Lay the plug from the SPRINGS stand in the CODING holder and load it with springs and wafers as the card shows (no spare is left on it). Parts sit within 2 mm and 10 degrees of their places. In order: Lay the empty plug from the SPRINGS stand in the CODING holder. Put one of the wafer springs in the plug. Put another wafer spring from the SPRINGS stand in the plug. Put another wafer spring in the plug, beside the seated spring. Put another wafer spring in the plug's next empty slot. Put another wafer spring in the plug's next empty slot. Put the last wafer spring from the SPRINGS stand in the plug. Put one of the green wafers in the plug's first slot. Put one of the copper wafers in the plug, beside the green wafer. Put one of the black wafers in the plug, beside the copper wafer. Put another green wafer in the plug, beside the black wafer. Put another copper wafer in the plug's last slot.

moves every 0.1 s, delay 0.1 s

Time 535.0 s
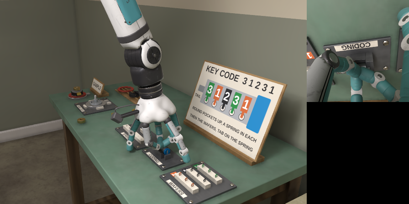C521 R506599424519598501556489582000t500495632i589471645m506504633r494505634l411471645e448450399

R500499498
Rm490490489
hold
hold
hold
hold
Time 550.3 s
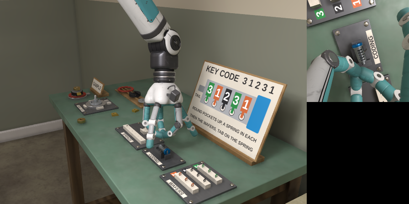C521 R507595429499595470425519563000t500495633i589471645m505504634r494504634l400467640e449461409

hold
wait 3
R499500499
hold
hold
hold
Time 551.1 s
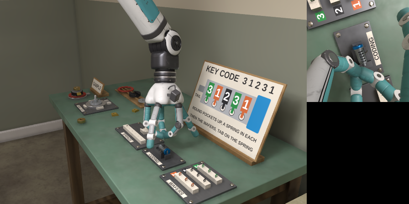C521 R507596429499595469425520563000t500495633i589471645m505504634r494504634l400467640e449462409

R499499499500503499500
R500499499500506498500
R500499499500510497500
R500499498499515496500
R500499497499519494500
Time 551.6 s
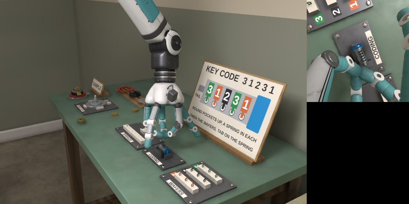C521 R507595429499595469431522569000t500495633i589471645m505504634r494504634l400467640e449462409

R501499497499523492500
R501499497500526491500
R500499497500528490500
R500499497499530490500
R500499498499532490500
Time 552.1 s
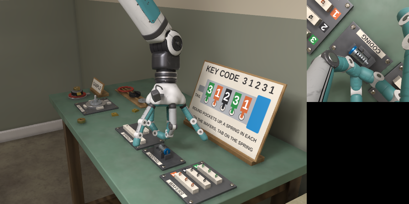C521 R508595428499595468471530591000t500495633i589471645m505504634r494504634l400467640e449462409

R501499497499532489500
R501498497499531489500
R501498497499531489500
R501499497499530490500
R501499497499527491500
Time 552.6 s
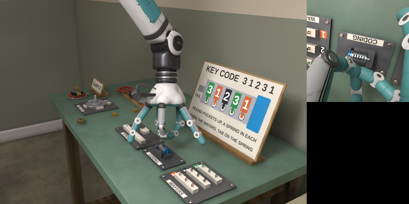C521 R508595427499594467533532589000t500495633i589471645m505504634r494504634l400467640e449463409

R500499497499524491500
R500498498499521492500
R500499498500517494500
R500499498500512496500
R500499498500507497500
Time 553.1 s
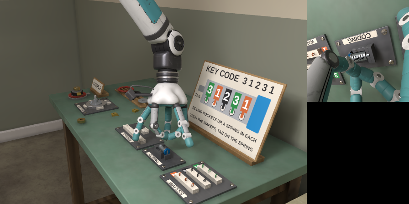C521 R509595426499594466571525566000t500495633i589471645m505504634r494504634l400467640e450463409

R500499499500503498500
hold
hold
R499499498501499499500
R498499498504498498500
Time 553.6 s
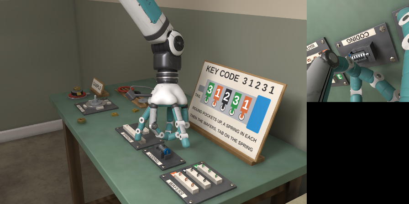C521 R509595426499594466576523561000t500495633i589471645m505504634r494504634l400467640e450463408

R497500497507495497500
R496500495509493496500
R495501494511492494500
R494501494513491494500
R495502494513490494500
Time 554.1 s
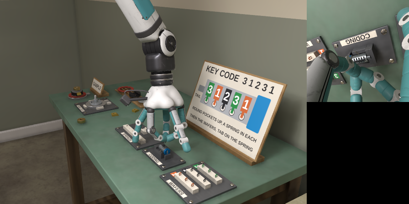C521 R508596424509597479571509570000t500495633i589471645m505504634r494504634l400467640e448455405

R496502494513490493500
R497502496512492494500
R498502497510493495500
R499502498507494496500
R499501498505496497500
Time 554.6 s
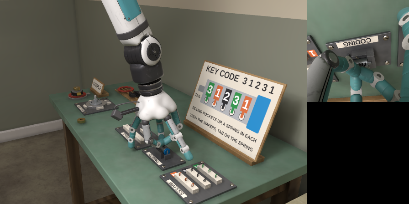C521 R506597423521598503558485580000t500495633i589471645m505504634r494504634l400467640e448448398

R499500499
hold
R499500500
hold
hold
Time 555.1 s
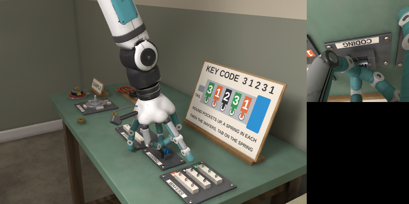C521 R506598423523597508554480582000t500495633i589471645m505504634r494504634l400467640e448447397

R500499499
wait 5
R500499498
hold
hold
hold
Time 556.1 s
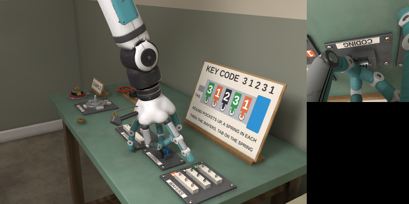C521 R507598423523597508554480582000t500495633i589471645m505504634r494504634l400467640e449447397

hold
R499499500
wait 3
R499500499
hold
R500501499
hold
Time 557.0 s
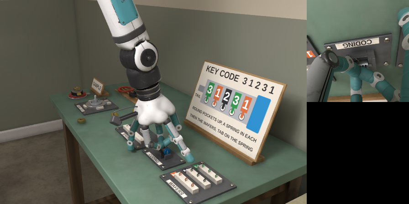C521 R506598423523597508555480582000t500495633i589471645m505504634r494504634l400467640e449448397

R500500499
R499500499
hold
hold
hold
